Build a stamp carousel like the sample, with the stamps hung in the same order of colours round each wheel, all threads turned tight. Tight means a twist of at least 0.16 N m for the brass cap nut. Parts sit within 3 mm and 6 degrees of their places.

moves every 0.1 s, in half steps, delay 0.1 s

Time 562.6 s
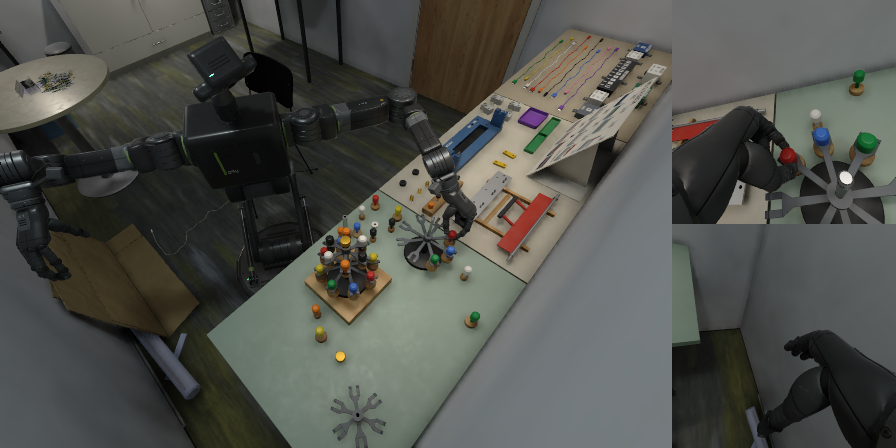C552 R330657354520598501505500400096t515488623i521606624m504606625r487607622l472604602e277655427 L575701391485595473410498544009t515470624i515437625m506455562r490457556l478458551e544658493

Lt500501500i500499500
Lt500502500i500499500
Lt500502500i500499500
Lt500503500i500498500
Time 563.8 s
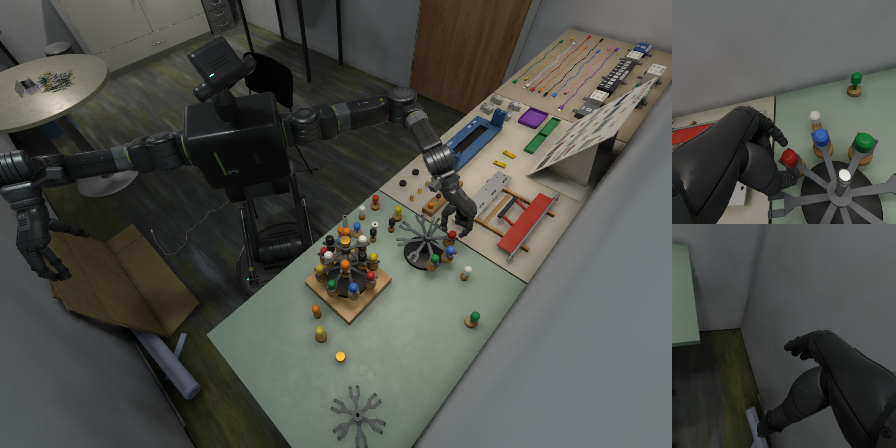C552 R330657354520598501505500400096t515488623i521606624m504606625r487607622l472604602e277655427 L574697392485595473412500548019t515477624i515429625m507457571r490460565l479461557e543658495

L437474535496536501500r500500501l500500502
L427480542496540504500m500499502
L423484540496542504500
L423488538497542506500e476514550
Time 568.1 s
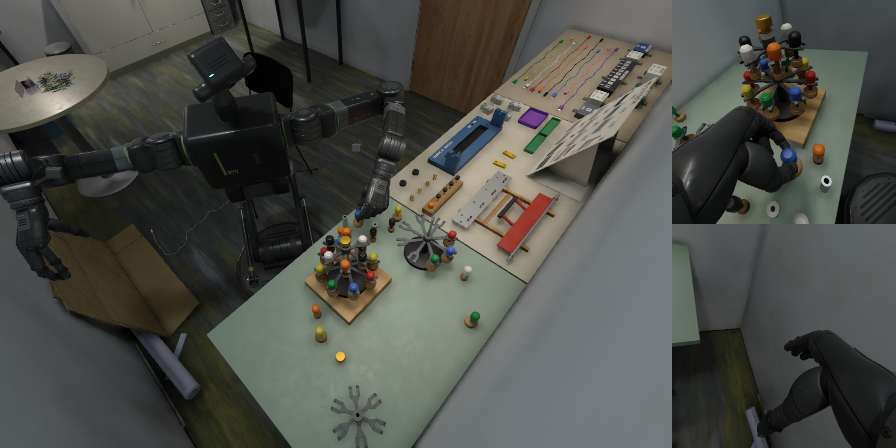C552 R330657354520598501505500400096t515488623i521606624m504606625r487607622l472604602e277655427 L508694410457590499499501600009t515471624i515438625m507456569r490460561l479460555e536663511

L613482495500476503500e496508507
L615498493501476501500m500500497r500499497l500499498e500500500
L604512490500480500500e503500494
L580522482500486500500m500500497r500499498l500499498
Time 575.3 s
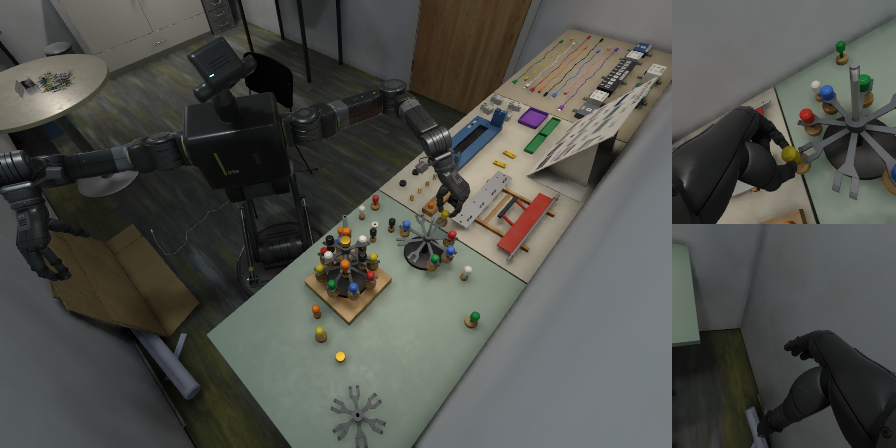C552 R330657354520598501505500400096t515488623i521606624m504606625r487607622l472604602e277655427 L573699410489599488424499565008t515468624i515436625m507455563r490458556l478458551e538659507

hold
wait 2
L497498497497500500500
L494498494496500498500
L492500491494500497500
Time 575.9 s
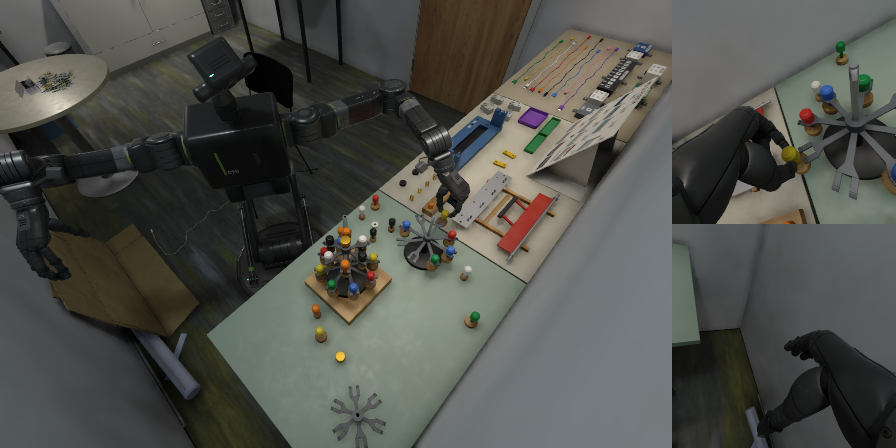C552 R330657354520598501505500400096t515488623i521606624m504606625r487607622l472604602e277655427 L572699410489599487424500566008t515468624i515436625m507455563r490457556l478458551e538659508

L488500487496500496500
L483502483
L481502477
L484508480
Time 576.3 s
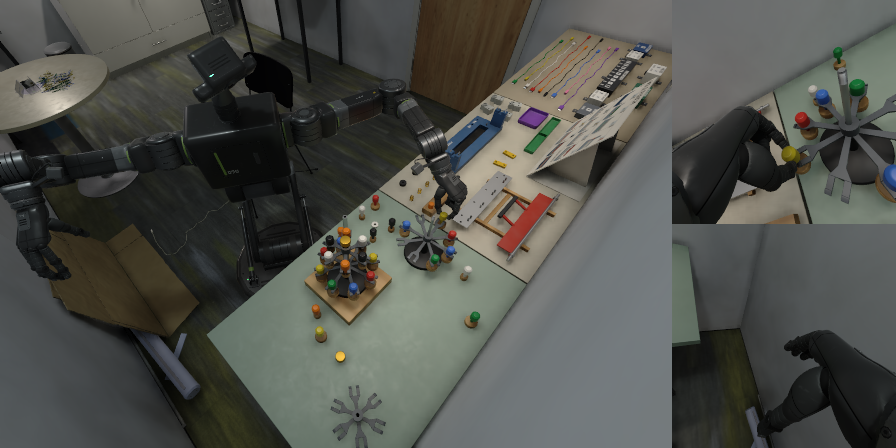C552 R330656354520598501505500400096t515488623i521606624m504606625r487607622l472604602e277655427 L570699407491598485425504565008t515468624i515436625m507455563r490457556l478458551e538659507

L488510484
hold
hold
hold
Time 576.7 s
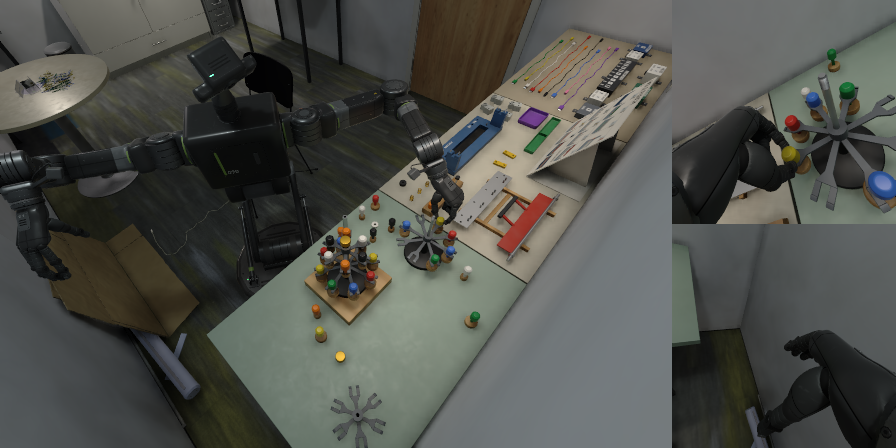C552 R330657354520598501505500400096t515488623i521606624m504606625r487607622l472604602e277655427 L568701405491598485425504565008t515468624i515436625m507455563r490457556l478458551e539659506

L499502499t500493498i501508497
L500504497t500498499i500503499
Lt500501500i500499500
Lt500501500i500498500
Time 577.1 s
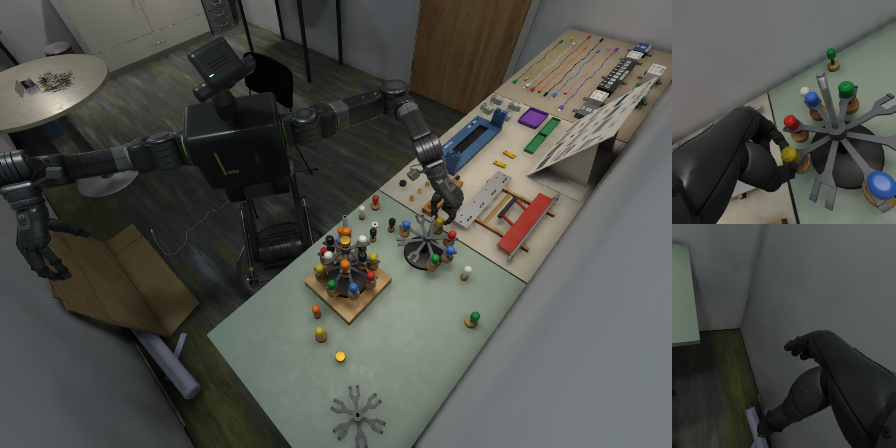C552 R330657354520598501505500400096t515488623i521606624m504606625r487607622l472604602e277655427 L568701405491598485425503565010t515470624i515435625m507455563r490457556l478458551e539659506

L500500500t500501500i500498500
Lt500502500i500498500
Lt500505500i500495500m500500502r500501501l500501501
Lt500505500m500501506r500501502
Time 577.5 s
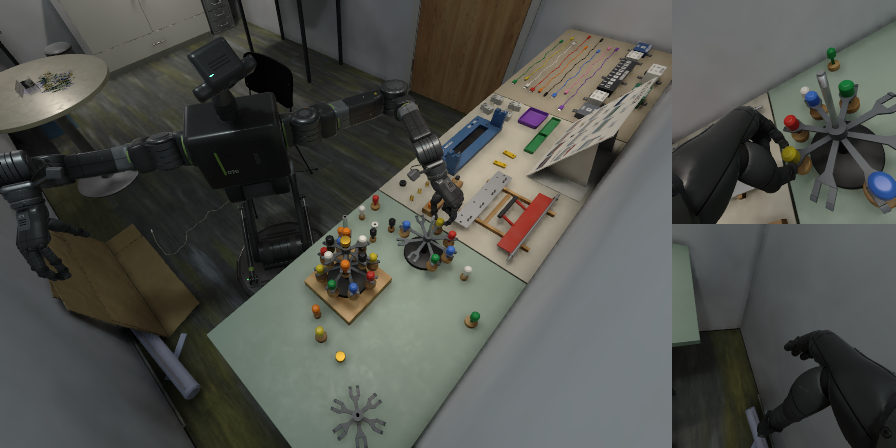C552 R330657354520598501505500400096t515488623i521606624m504606625r487607622l472604602e277655427 L568702405491598485425504565013t515472624i515432625m507455563r490457556l478458551e539659506

Lt500505500m500502507r500502506l501502505
L499494499m500501507r500501504l501501504
L497478500503504503500t500502501m499500506r500502507l501502504e501510499
L491464505503508506500r500501505l501502503
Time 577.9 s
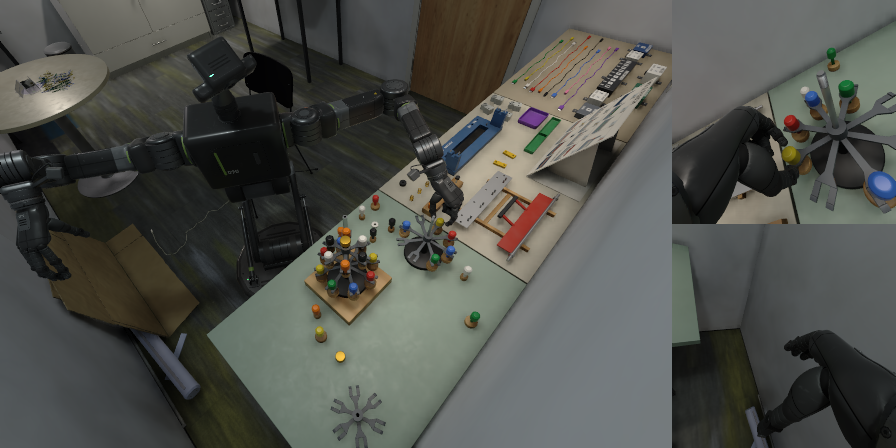C552 R330656354520598501505500400096t515488623i521606624m504606625r487607622l472604602e277655427 L568700405491598485425503566019t515477624i515429625m507457571r490459561l479461555e539659506

L468464525501516507500
L442474549500526506500m500500501r500500502l500500502
L420488564497534506500m500500501
L415500570496536507500
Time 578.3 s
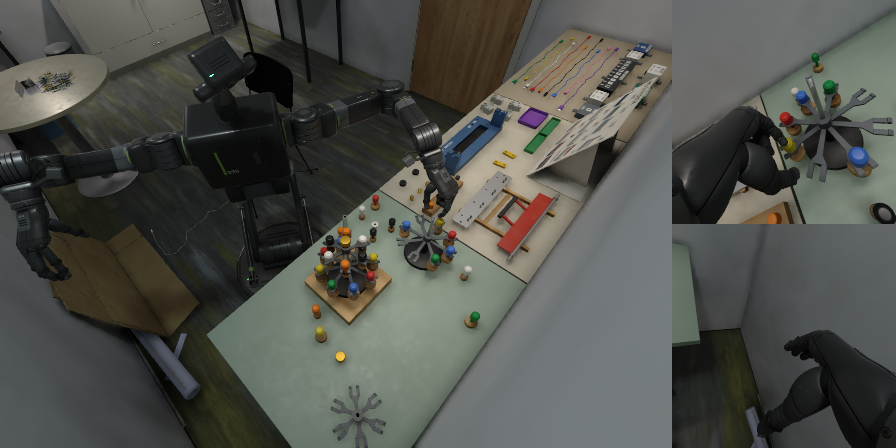C552 R330657354520598501505500400096t515488623i521606624m504606625r487607622l472604602e277655427 L559695413485598487436500577020t515477625i515429625m506457574r490460566l479462558e535661514

L413512568496536507500l500499501e443522576
L413518568497536508500e440526571
L413522566497536508500e437528565
L413522566498536507500e436526558
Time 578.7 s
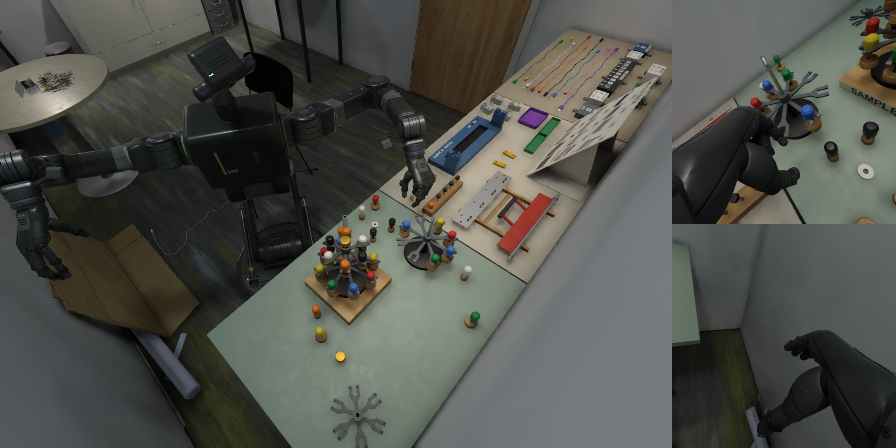C552 R330656354520598501505500400096t515488623i521606624m504606625r487607622l472604602e277654427 L542698426478597489455500589020t515477625i515429625m506457574r490460566l478461559e523665528

L416522566498536507500e433528555
L423520562498534507500e437526546
L438516551498528507500
L458512534498520504500
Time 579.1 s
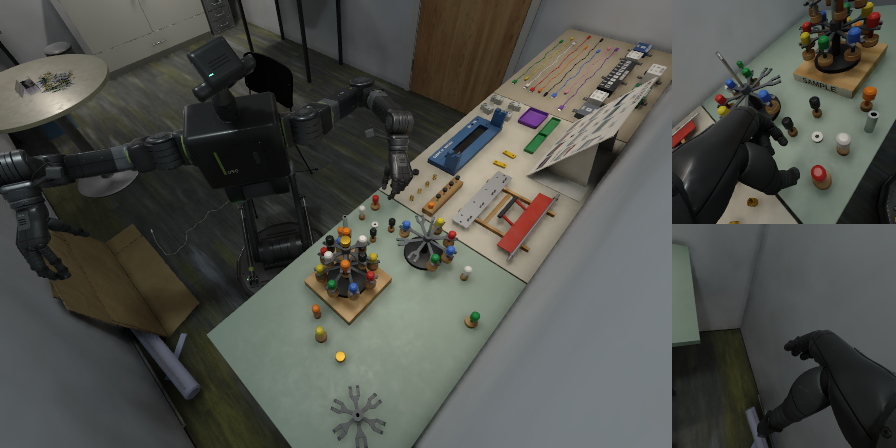C552 R330656354520598501505500400096t515488623i521606624m504606625r487607622l472604602e277654427 L527702438473596493476500597020t515477625i515429625m506457574r490460566l479461559e511670537

L478506518
L493502507500504503500
hold
hold
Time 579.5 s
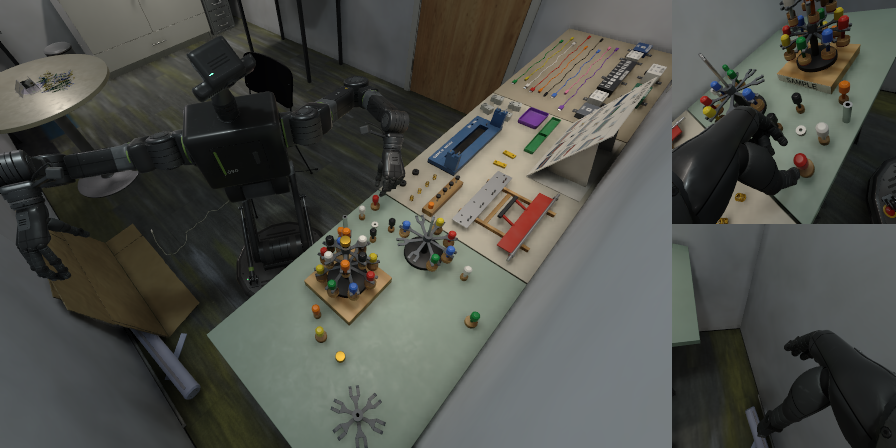C552 R330657354520598501505500400096t515488623i521606624m504606625r487607622l472604602e277654427 L524703441471595493480501598020t515477625i515429625m506457574r490460566l479461559e508671539

hold
L496520496
L489538494t500496500i499502500
L486550494t501494500i500508500e490510504
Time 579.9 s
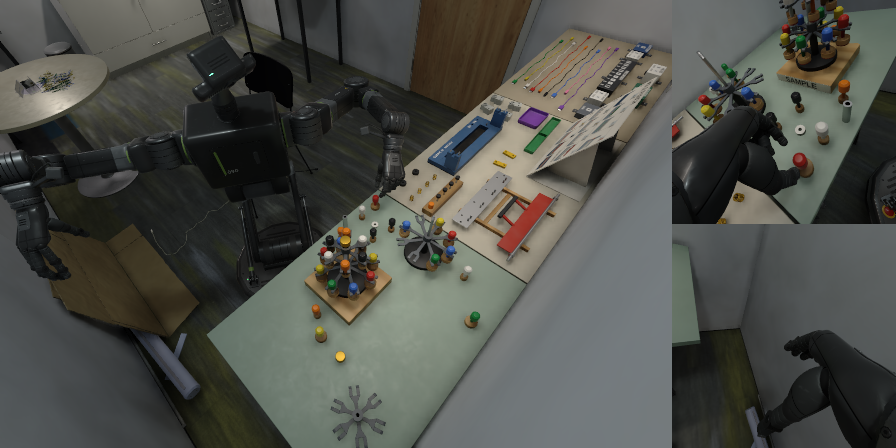C552 R330657354520598501505500400096t515488623i521606624m504606625r487607622l472604602e277654427 L523706440471595494480500598019t515477625i515429625m506457574r490460566l479461559e508671539

L487544495t500494500i500510500e490510504
L493528496t500494500i500505500e494512500
L496512498t500499500e496502501
Lt500495499i500504499m500500499e499500499
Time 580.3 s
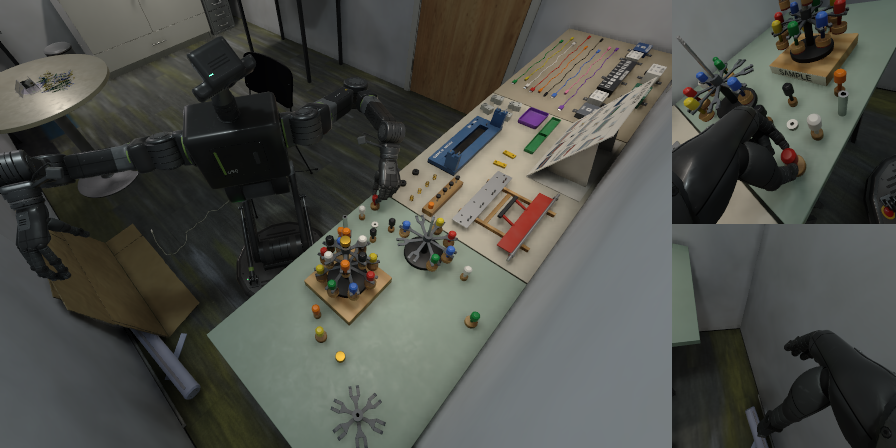C552 R330656354520598501505500400096t515488623i521606624m504606625r487607622l472604602e277655427 L521712440471595494480501598010t515471625i515435626m506457574r490460566l479461559e507673539

Lt501492497i502510497m500500497r500500497l500500498
Lt501489497i502512497l501500497
L500488494500498500500m500500497r500500497
L500468489500494500500t501489497i501511497m500500497r500500497l501499497
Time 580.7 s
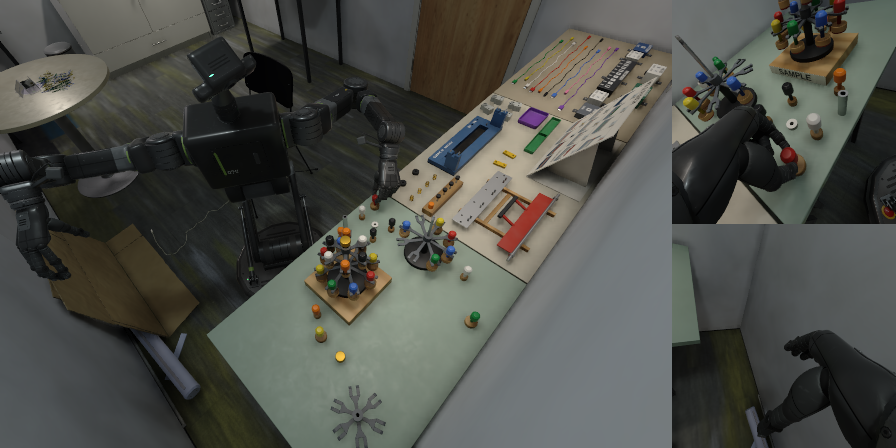C552 R330656354520598501505500400096t515488623i521606624m504606625r487607622l472604602e277655427 L521711440471595493479501598008t515470624i516437625m506457571r490460563l479461556e506673539

L499450467500484500500m500500497r500500497
L500442436500472500500t501488497m500500497l500500498e555472467
L500440409500462500500m500500497r500500497l500500498e581470443
L500442398500458500500e594468425
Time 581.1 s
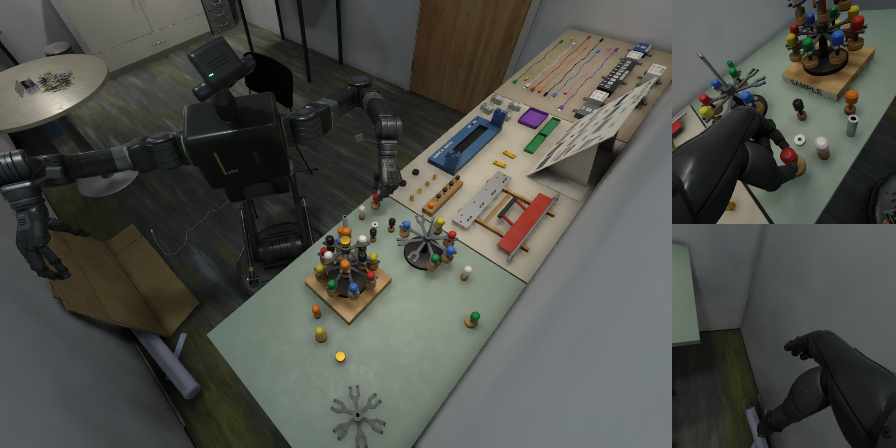C552 R330656354520598501505500400096t515488623i521606624m504606625r487607622l472604602e277654427 L521700427473596488461500592008t515470624i515437625m506456567r490460559l479460554e516668534

L503448395500456500500m500500497r500499497l500499498e597468408
L509456390500456500500e599470389
L514476390499456501500e588472378
L520502393499456501500t501489497m500499498r499499499l500499499e575480382
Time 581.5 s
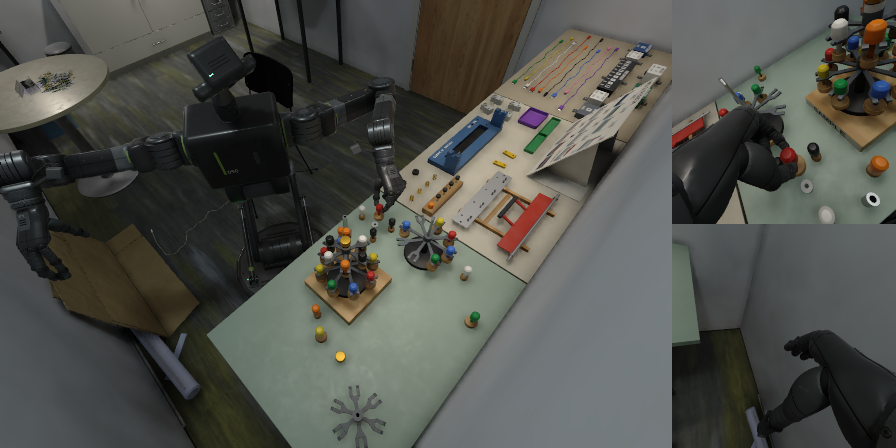C552 R330657354520598501505500400096t515488623i521606624m504606625r487607622l472604602e277655427 L523694409476596482440500580008t515470624i515437625m506456565r490459557l479459552e535662513

L524520403499462501500
L529526414499472501500
L532522432499484501500m500499499r500499499
L530512444499492499500
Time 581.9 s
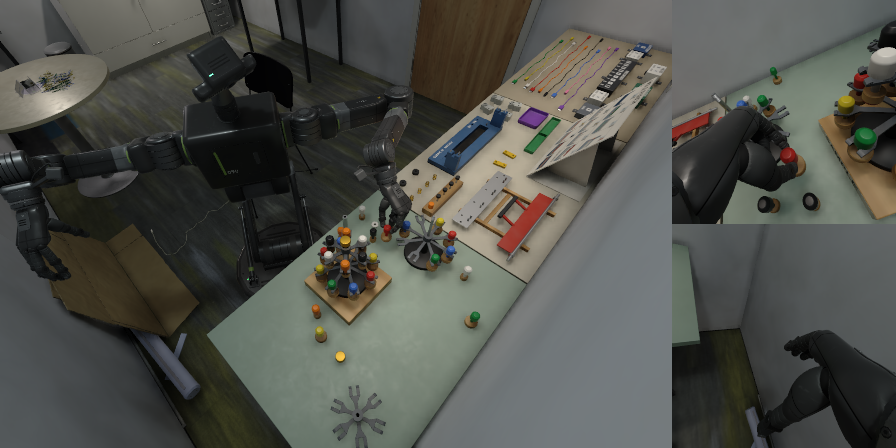C552 R330657354520598501505500400096t515488623i521606624m504606625r487607622l472604602e277654427 L528698392479595477425500567009t515470624i515437625m506455563r490458557l478458551e543659495

L524502461
hold
hold
hold
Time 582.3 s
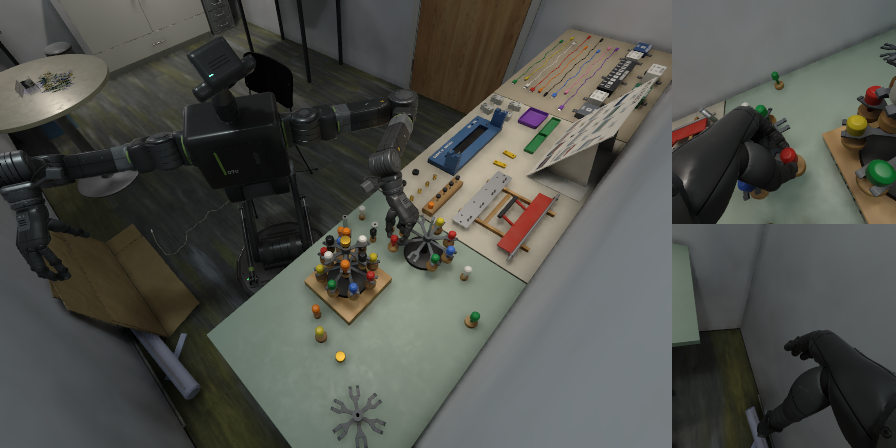C552 R330657354520598501505500400096t515488623i521606624m504606625r487607622l472604602e277654427 L531698387480595477425501566009t515470624i515437625m506455563r490458556l478458551e545658490

hold
hold
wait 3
L510500502
L520502503
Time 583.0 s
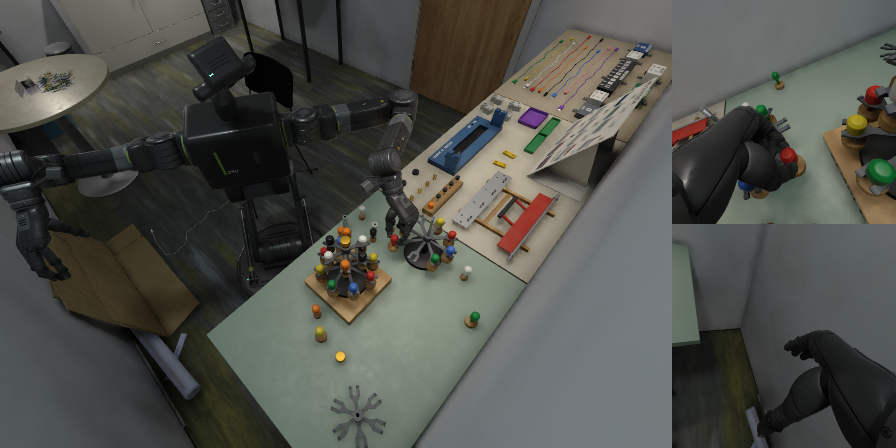C552 R330657354520598501505500400096t515488623i521606624m504606625r487607622l472604602e277654427 L531698387481595477425501566009t515470624i515437625m506455563r490458556l478458551e545658491

L528504504
L528504504
L525506504
L518508502
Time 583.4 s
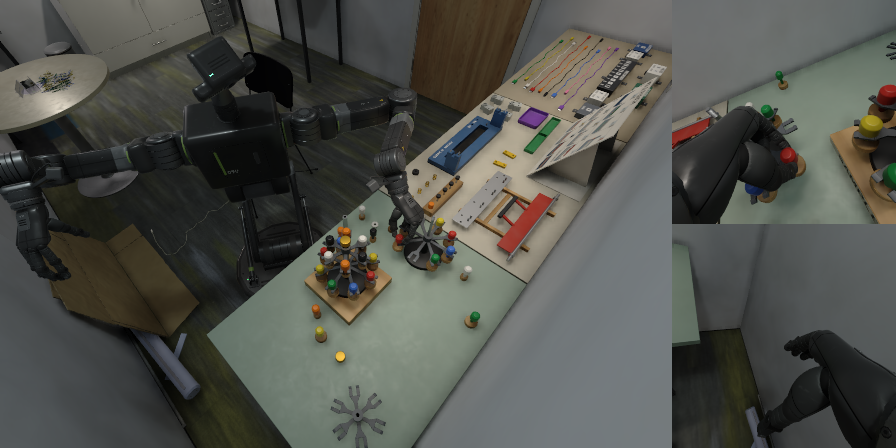C552 R330657354520598501505500400096t515488623i521606624m504606625r487607622l472604602e277654427 L536699388480595477425501566009t515470624i515437625m506455563r490458556l478458551e544659493

L511508500
hold
hold
hold
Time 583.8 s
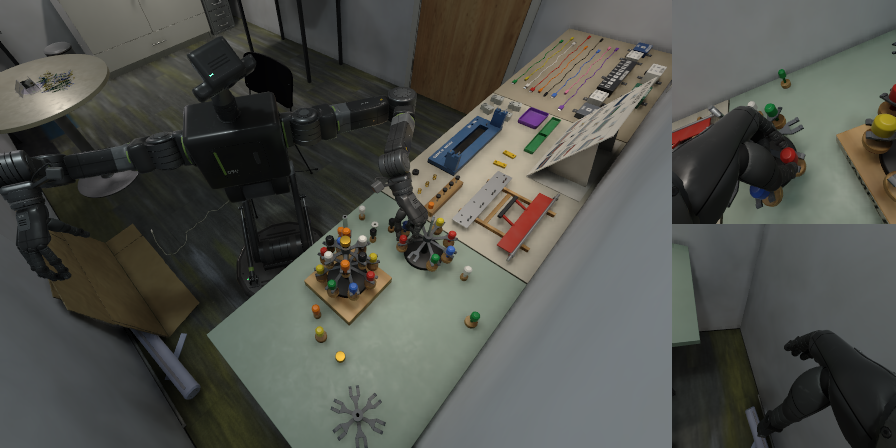C552 R330657354520598501505500400096t515488623i521606624m504606625r487607622l472604602e277654427 L538700388480595477425501566009t515470624i515437625m506455563r490458556l478458551e544659493

L500500500t500494499i501505499
L500502500t500501500i500501500
Li500499500
Lt500502500i500498500
Lt500502500i500498500
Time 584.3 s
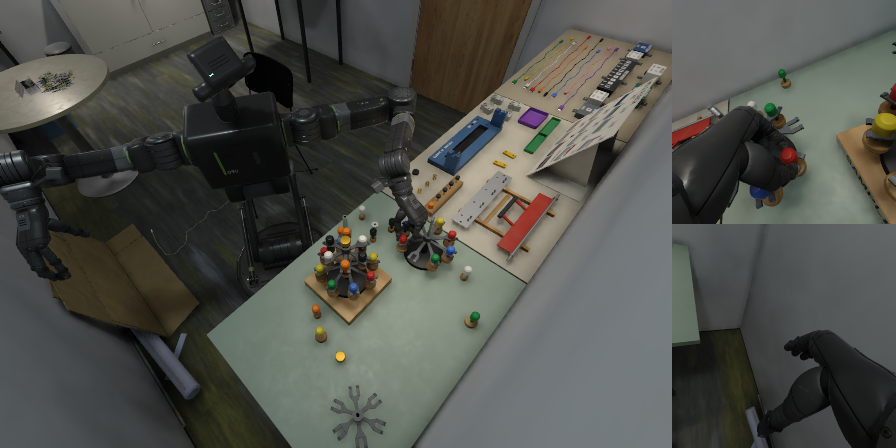C552 R330657354520598501505500400096t515488623i521606624m504606625r487607622l472604602e277654427 L538701388481595477425501566012t515472625i515436626m506455563r490458556l478458551e544659493

Lt500502500i500497500
Lt500505500i500495500m500501504r500500503l500501501
Li500495500r500501504l501502505
Lm500501508r500503505l500501504
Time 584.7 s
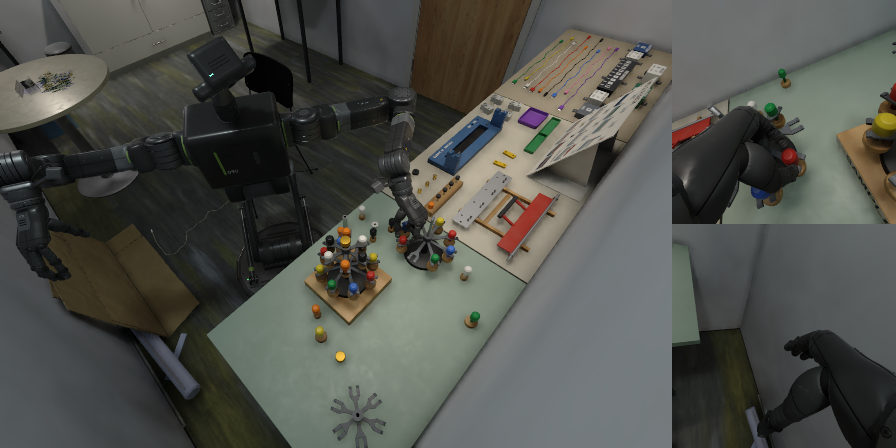C552 R330657354520598501505500400096t515488623i521606624m504606625r487607622l472604602e277654427 L538701388481595477425501566017t515475625i515432626m506455564r490458557l478459552e544659493

Lm500501507r500501506l500501503
L493494490m500500506l500500502
L484486477500496500500m500500502r500499503
L484484449501488501500m500500502r500500502l501500502
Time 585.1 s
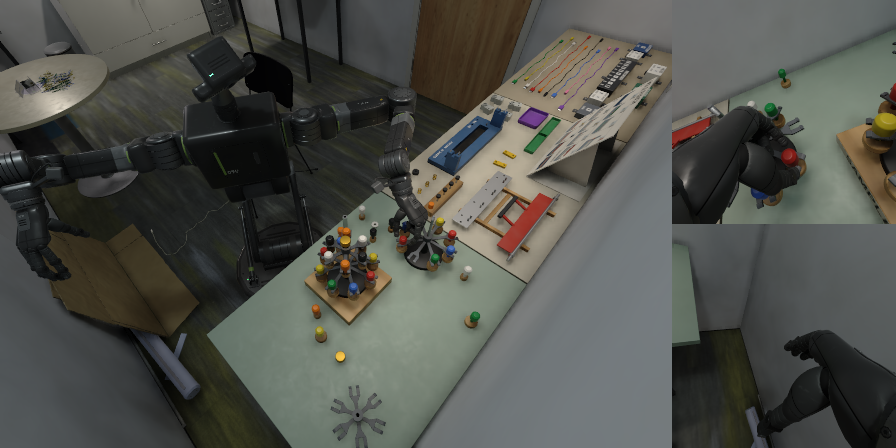C552 R330657354520598501505500400096t515488623i521606624m504606625r487607622l472604602e277654427 L537700387480595477424501566019t515477624i515429626m506456572r490459564l478460556e544658491

L497496418501478501500m500500502
L511508393500470500500l500500502
L519516383500466500500r500500501
L528512388501464499500
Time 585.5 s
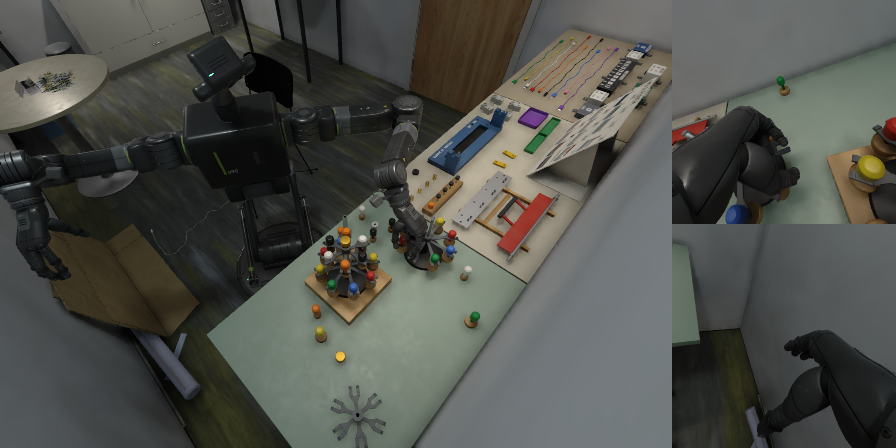C552 R330657354520598501505500400096t515488623i521606624m504606625r487607622l472604602e277654427 L537700371483595474416500554020t515477624i515429626m506456574r490460565l478460558e547658470

L542500396501462499500e488492377
L563490410499462499500e483488398
L584484426499462499500l501501501
L599490442499462499500
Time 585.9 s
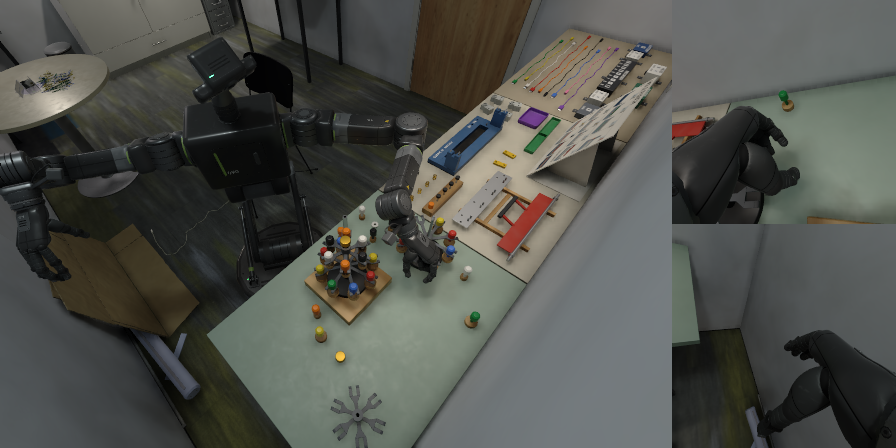C552 R330657354520598501505500400096t515488623i521606624m504606625r487607622l472604602e277655427 L546700351490595472405500532020t515477624i515429626m506456574r490460566l478460559e544656449

L606502449499462499500
L606512452499464499500
L606516452500464497500
L592514460501468499500
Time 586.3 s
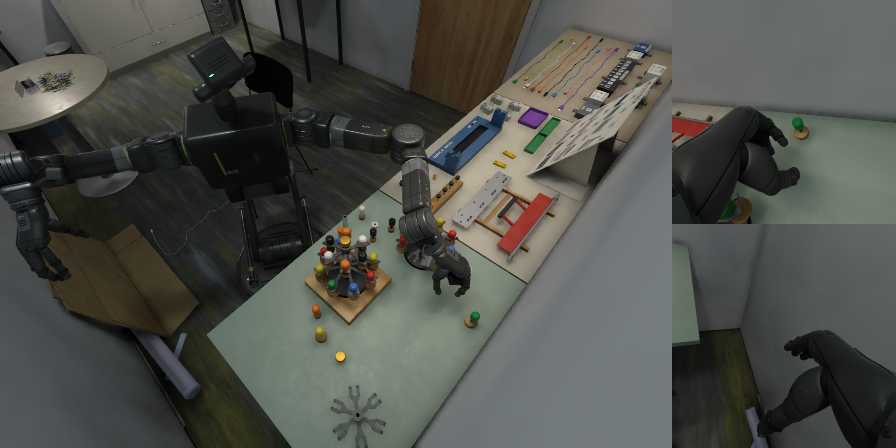C552 R330657354520598501505500400096t515488623i521606624m504606625r487607622l472604602e277655427 L566701341497595470400499508020t515477624i515429626m506456574r490460566l479461560e539657435

L572508468500476497500
L546502481499484499500
hold
hold
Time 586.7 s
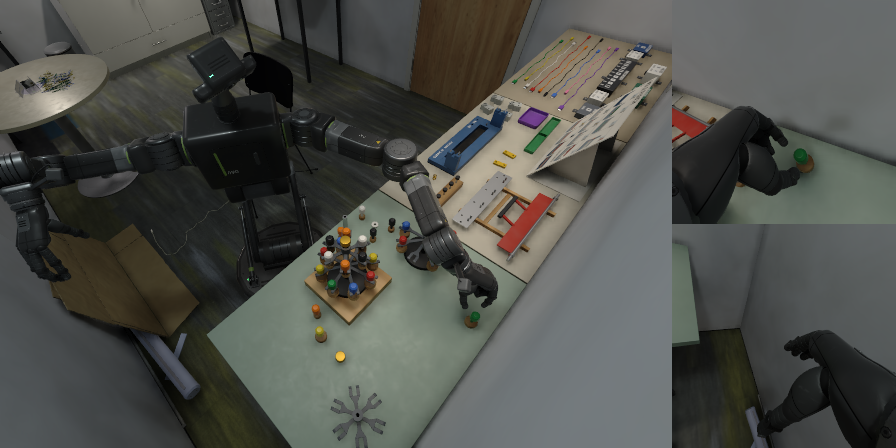C552 R330657354520598501505500400096t515488623i521606624m504606625r487607622l472604602e277655427 L578703335502596471400500493020t515477624i515429626m506456574r490460566l479461560e534658425

L503498503
hold
hold
L500518494
